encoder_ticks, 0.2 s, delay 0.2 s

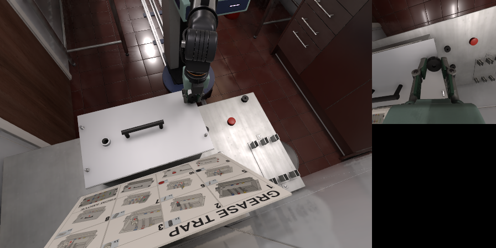R joints 24 98 80 79 0 -98 168, 610 -251 208, 0 0 -100, 21 98 0, 32. Torso joints 589. Camera 931 -418 767, -38 19 -91, 32 95 6
2324,3157,80,79,2049,938,3955,32,589

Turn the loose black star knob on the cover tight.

2323,3159,80,80,2049,936,3783,46,590
